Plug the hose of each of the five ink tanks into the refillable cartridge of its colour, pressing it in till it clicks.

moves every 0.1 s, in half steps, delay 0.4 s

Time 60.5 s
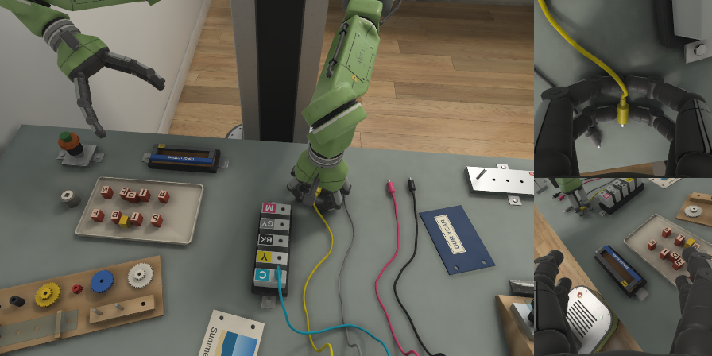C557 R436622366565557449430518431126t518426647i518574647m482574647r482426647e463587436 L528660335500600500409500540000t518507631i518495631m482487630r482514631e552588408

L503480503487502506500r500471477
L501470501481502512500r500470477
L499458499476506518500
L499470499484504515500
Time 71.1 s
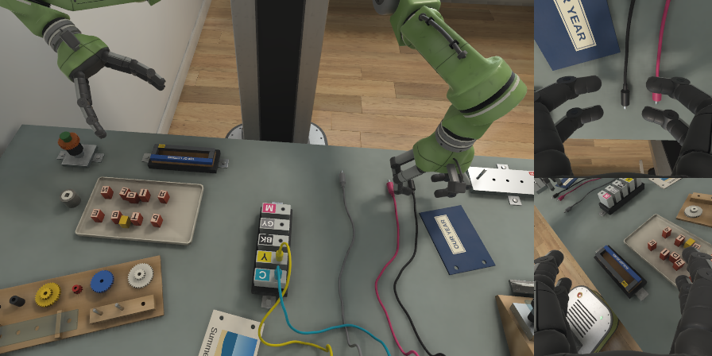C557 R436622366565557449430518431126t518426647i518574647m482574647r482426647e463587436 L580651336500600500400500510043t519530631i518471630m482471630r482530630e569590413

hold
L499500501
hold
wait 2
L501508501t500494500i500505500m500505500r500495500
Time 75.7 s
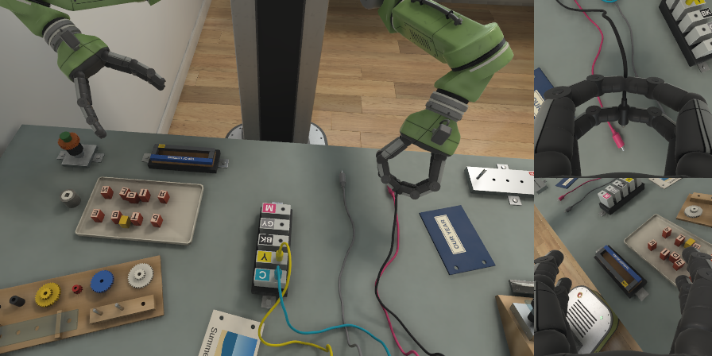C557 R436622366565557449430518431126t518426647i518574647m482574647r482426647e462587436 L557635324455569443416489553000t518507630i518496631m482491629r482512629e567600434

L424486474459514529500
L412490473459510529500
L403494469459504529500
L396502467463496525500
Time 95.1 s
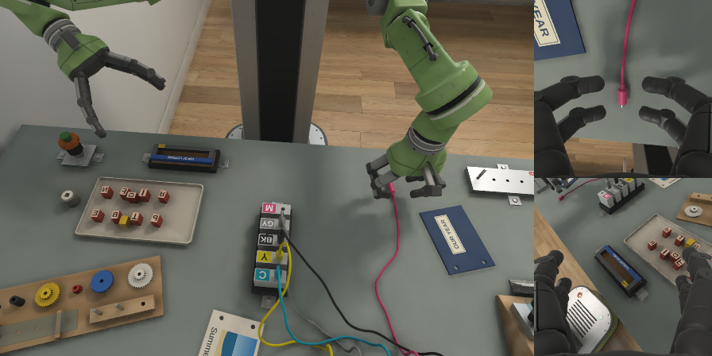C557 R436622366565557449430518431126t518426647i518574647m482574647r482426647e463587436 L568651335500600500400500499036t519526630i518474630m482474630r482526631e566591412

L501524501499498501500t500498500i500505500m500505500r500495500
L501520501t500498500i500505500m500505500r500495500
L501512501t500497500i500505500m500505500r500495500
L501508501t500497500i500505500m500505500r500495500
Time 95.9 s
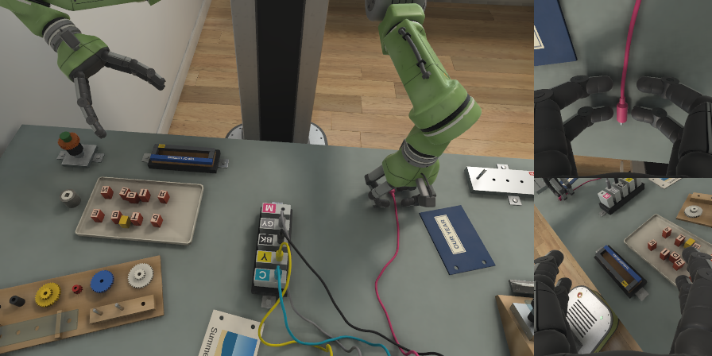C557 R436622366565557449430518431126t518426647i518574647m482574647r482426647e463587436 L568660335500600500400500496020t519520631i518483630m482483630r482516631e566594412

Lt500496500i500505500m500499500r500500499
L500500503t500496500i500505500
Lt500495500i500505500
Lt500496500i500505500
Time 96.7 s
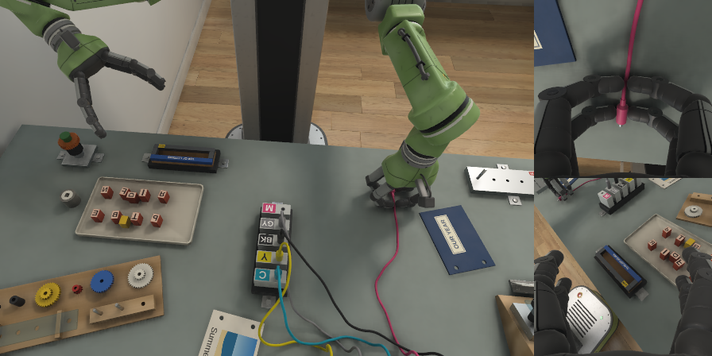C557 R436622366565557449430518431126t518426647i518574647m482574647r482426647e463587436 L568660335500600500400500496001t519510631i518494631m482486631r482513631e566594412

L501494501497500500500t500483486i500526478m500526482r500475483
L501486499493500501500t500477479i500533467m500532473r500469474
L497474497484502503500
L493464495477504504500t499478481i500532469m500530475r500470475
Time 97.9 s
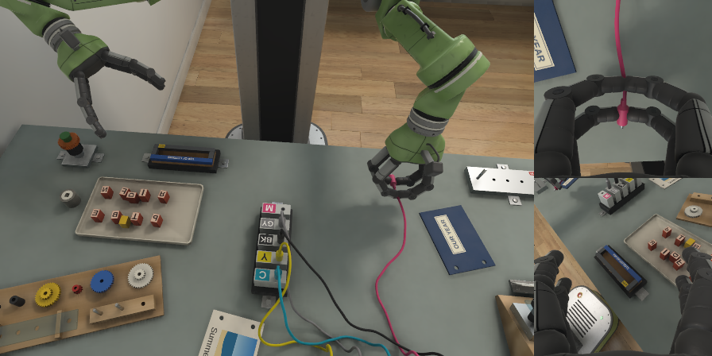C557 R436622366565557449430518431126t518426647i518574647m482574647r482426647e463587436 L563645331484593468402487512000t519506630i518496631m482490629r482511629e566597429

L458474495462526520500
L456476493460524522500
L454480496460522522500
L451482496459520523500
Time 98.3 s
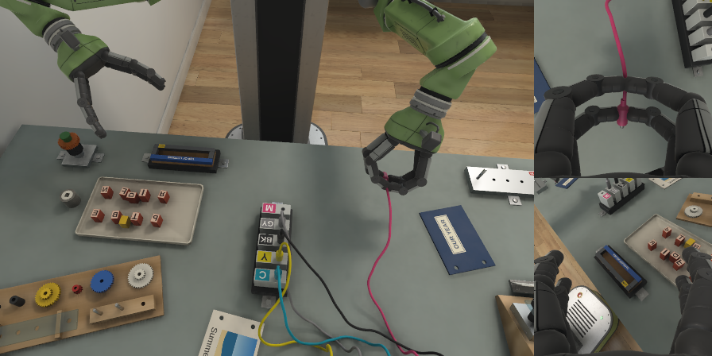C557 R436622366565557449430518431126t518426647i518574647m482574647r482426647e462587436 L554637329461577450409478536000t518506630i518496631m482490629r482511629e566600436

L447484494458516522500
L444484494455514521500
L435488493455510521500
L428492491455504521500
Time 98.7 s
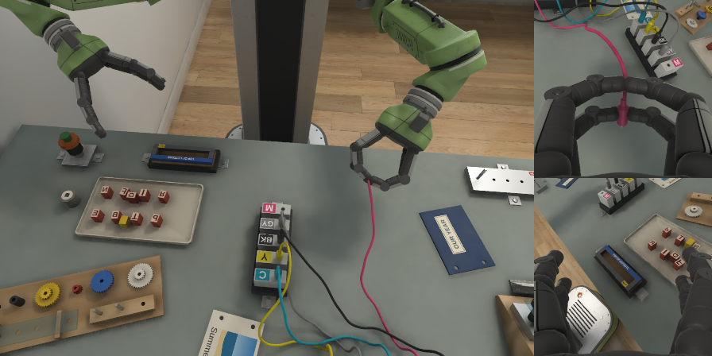C557 R436622366565557449430518431126t518426647i518574647m482574647r482426647e463587436 L544631327441553439421479557000t518506630i518496631m482490629r482511629e565604441

L417498491455500519500
L410508489459494515500
L418520489471492507500
L435528490484492500500
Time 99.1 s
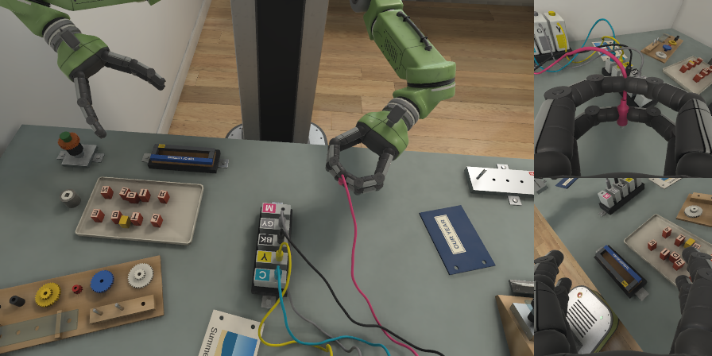C557 R436622366565557449430518431126t518426647i518574647m482574647r482426647e463587436 L530628325430522432429488570000t518506630i518496631m482490629r482511629e565609444

L459528493
L480522496500498500500
hold
L499502501
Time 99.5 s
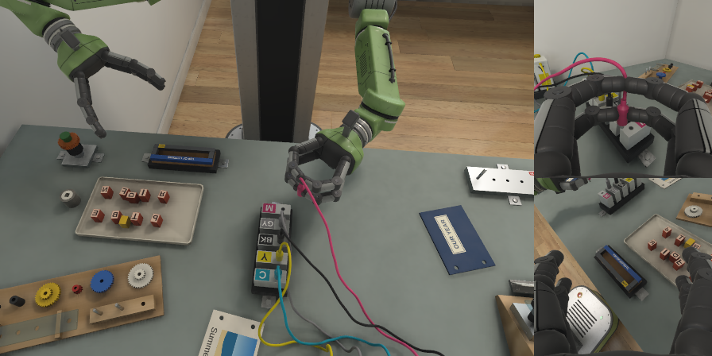C557 R436622366565557449430518431126t518426647i518574647m482574647r482426647e463587436 L512630322432499427427500568000t518506630i518496631m482490629r482511629e564613441

hold
hold
hold
L501502501501502501500
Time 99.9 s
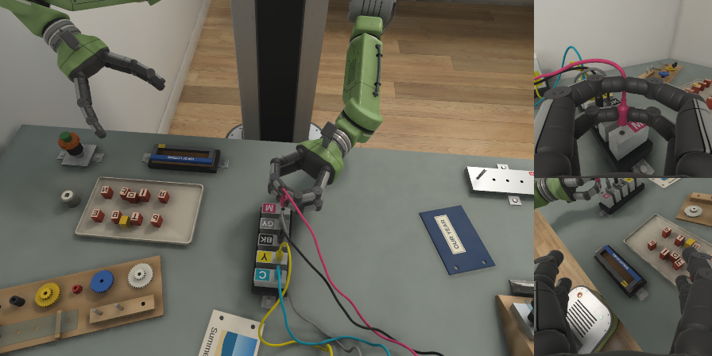C557 R436622366565557449430518431126t518426647i518574647m482574647r482426647e463587436 L508634320433498425425500567000t518506630i518496631m482490629r482511629e564613440

L501504501501500504500
L501508501501500504500
L501510501
L501510501
L500512503
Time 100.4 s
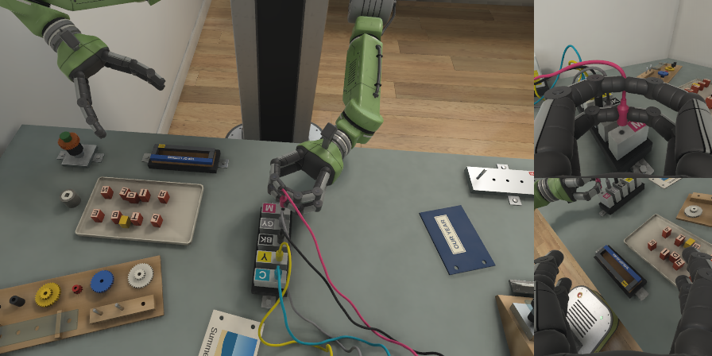C557 R436622366565557449430518431126t518426647i518574647m482574647r482426647e463587436 L508634320433498426426499567000t518506630i518496631m482490629r482511629e564614439

L500516503
L501522504
L501530504
L501536504
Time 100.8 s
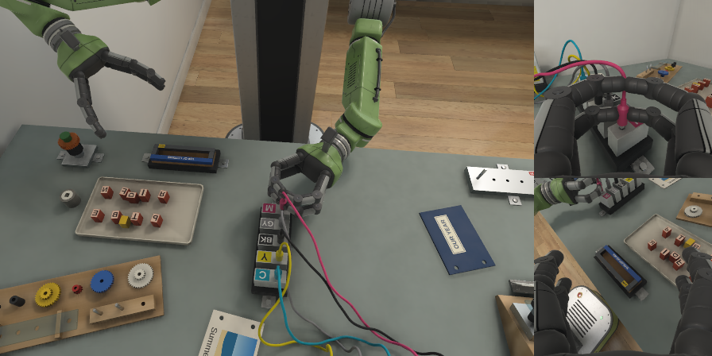C557 R436622366565557449430518431126t518426647i518574647m482574647r482426647e463587436 L508636320433497426426498567000t518506630i518496631m482490629r482511629e564614438

L501546507
L502552509
L501548507
hold
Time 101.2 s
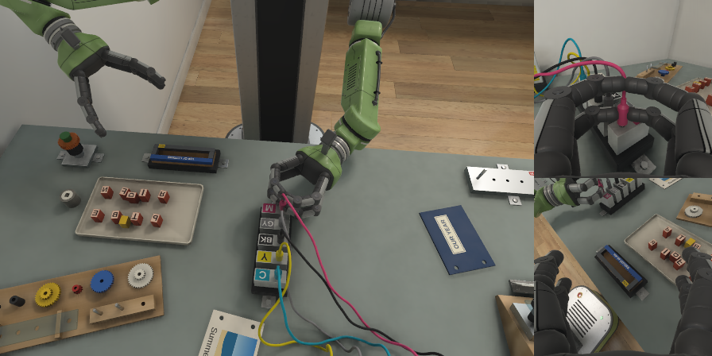C557 R436621367565557449430518431126t518426647i518574647m482574647r482426647e463587436 L508638320433496426426499567000t518506630i518496631m482490629r482511629e563614437

L501534504
L501518504
L500506503
L500496500
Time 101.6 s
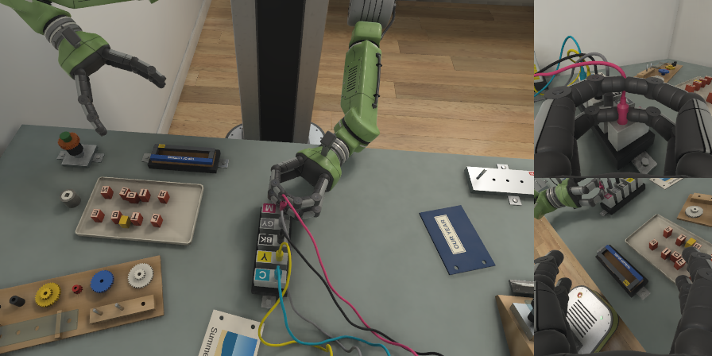C557 R437621367565557449430518431126t518426647i518574647m482574647r482426647e463587436 L508639320433495426426499567000t518506630i518496631m482489629r482511629e563614436

L500494500
hold
L499498501
L500500500
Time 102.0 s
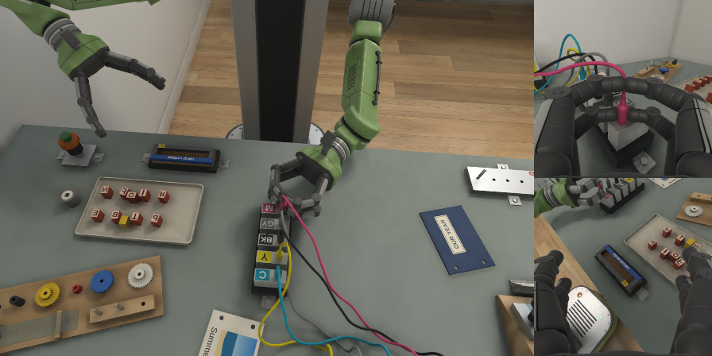C557 R436622366565557449430518431126t518426647i518574647m482574647r482426647e462587436 L508639320433498426426498567000t518506630i518496631m482489629r482511629e564614438

hold
hold
L499504501i500531470r500470476
L500506500t501489491i500521484m500520488r500479488
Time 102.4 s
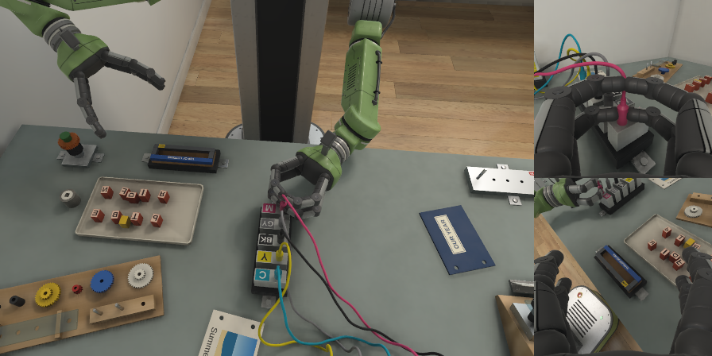C557 R436621366565557449430518431126t518426647i518574647m482574647r482426647e462587436 L508639320433497426426498567000t518506630i518496631m482489629r482511629e563614438

L501504501t500511503i500493502m500496504r500504504
L501500501t500527507i500469507m500475509r500524509
L501498501t500530507i500464507m500471509r500529509
L503496503i500465505m500472506r500528506
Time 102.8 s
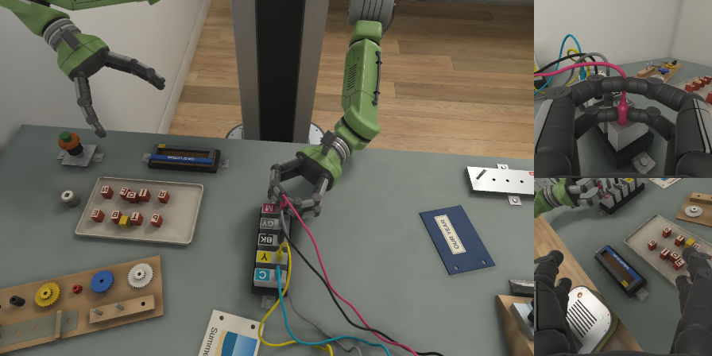C557 R436621366565557449430518431126t518426647i518574647m482574647r482426647e463587436 L508639320433497426426498567000t518507631i518496631m482489629r482511629e563614438

L508496509t500509501i500485502m500488502r500512502
L512494516501500499500t500501500i500497500m500498500r500502500
L520488525506500495500
L528482531509500489500
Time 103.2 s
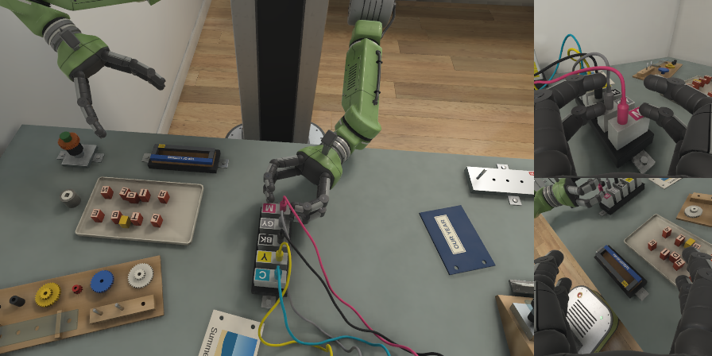C557 R436622366565557449430518431126t518426647i518574647m482574647r482426647e463587436 L509639320433498426426498567055t518536638i518465638m482464639r482536639e564614439

L531478534515500484500
L529476533522500480500t500501501i500501500
L527472530525500477500
L524472527524500476500
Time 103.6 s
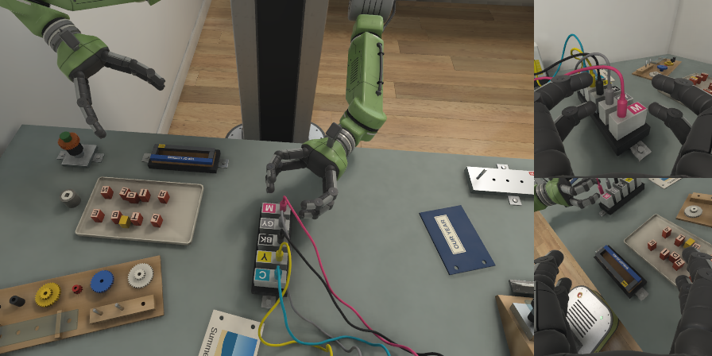C557 R436622366565557449430518431126t518426647i518574647m482574647r482426647e463587436 L513636325433504426426498567060t518537638i518461639m482462639r482539639e565613445

L523472525525502477500
L521472524527500476500
L523468523527500476500
L523464525525500477500
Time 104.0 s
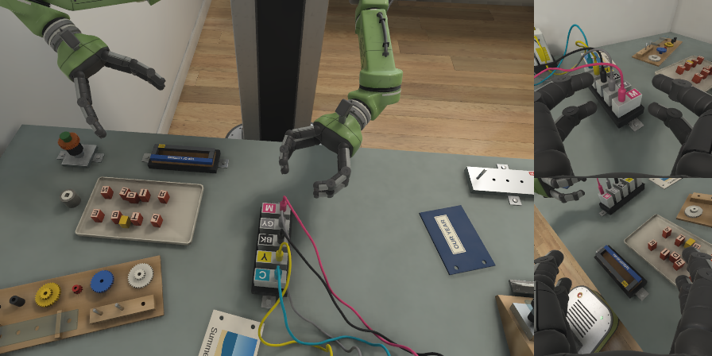C557 R436622366565557449430518431126t518426647i518574647m482574647r482426647e462587436 L518631332435527429426499567060t518538639i518462639m482462639r482538639e565607453

L523460525522500480500
L520460522518500484500
L515466516510500491500
L511476512506500495500
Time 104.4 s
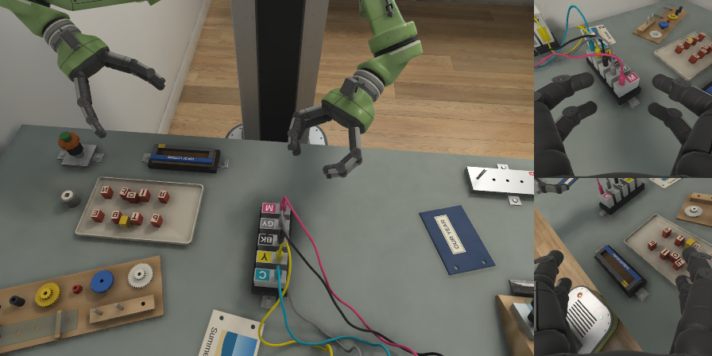C557 R436622366565557449430518431126t518426647i518574647m482574647r482426647e462587436 L524625337442551436426499567060t518538639i518462639m482462639r482538639e565600454

L505486506
hold
hold
hold
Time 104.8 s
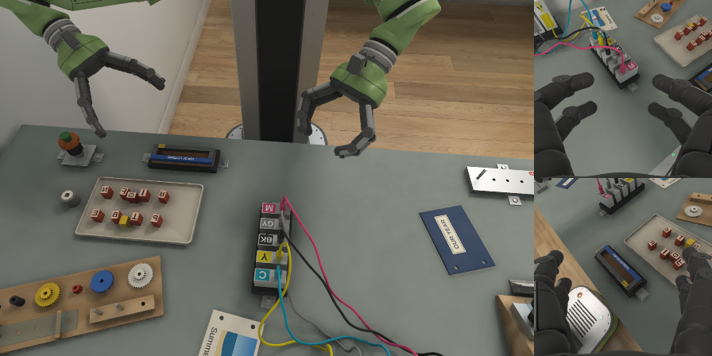C557 R436622366565557449430518431126t518426647i518574647m482574647r482426647e462587436 L527618341447561441425499566060t518538639i518462639m482462639r482538639e565596453

hold
hold
hold
hold
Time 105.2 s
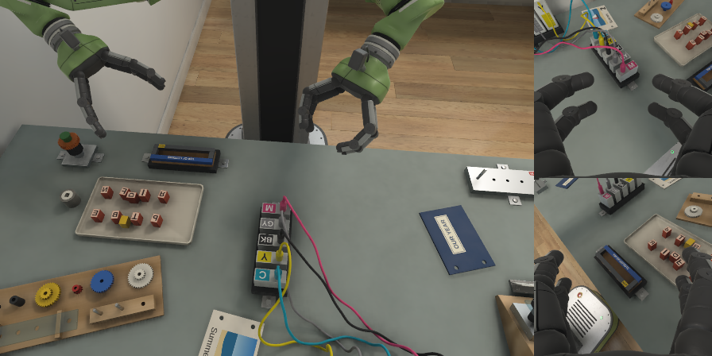C557 R436622366565557449430518431126t518426647i518574647m482574647r482426647e463587436 L527618341447562442425499567060t518538639i518462639m482462639r482538639e565596453

hold
hold
hold
hold
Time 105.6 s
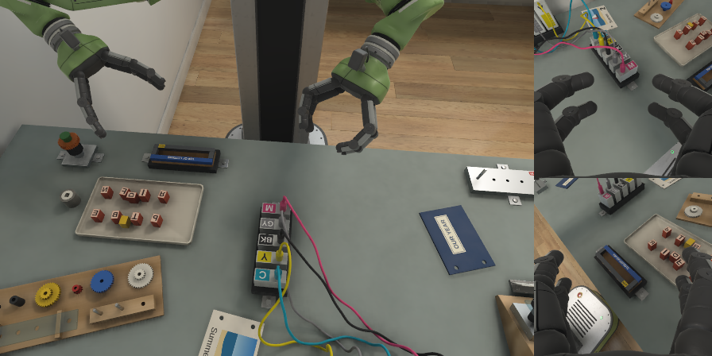C557 R436622366565557449430518431126t518426647i518574647m482574647r482426647e463587436 L527618341447562442425499567060t518538639i518462639m482462639r482538639e565596453

done
